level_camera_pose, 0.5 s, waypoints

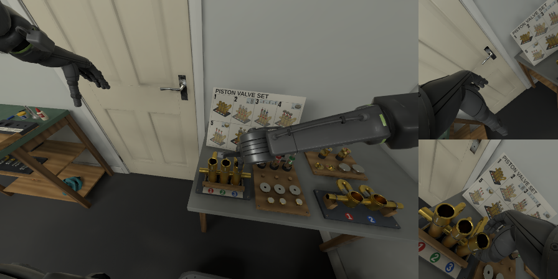R 108 414 325, 0 100 0, 14 0 99, 44, tips 12 11 105, 21 67 106, 5 67 105, -9 35 53, -18 32 49. L -303 174 361, 0 100 0, -15 0 -99, 81, tips 13 10 103, 18 -89 104, 3 -90 105, -11 -90 102, -24 -88 86. Base. Camera 559, 0 68 73, 100 0 0
R527603331500600500514500599044t500500500i500500500m500500500r500500500l500500500 L424543340500600500485500401081t500500500i500500500m500500500r500500500l500500500 B500500500

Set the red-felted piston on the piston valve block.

R527598331500600500514500599044i499501500m500499500r500499501
